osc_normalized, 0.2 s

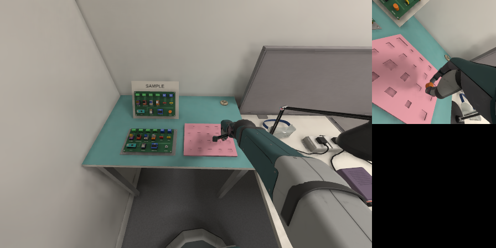R 179 605 69, 6 3 -100, 15 99 4, 5, tips 15 32 125, 16 61 126, 7 44 67. Base. Head 83 49. Camera -51 250 605, 7 65 -76, 99 -11 0

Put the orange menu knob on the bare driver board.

[-0.063, 0.002, 0.001, 0.013, 0.008, 0.013, 1.00, 0.000, 0.000, 0.000, 0.000, 0.000, 0.000, 0.000, 0.000, 0.000, 0.000, 0.000, 0.000, 0.000, 0.000]
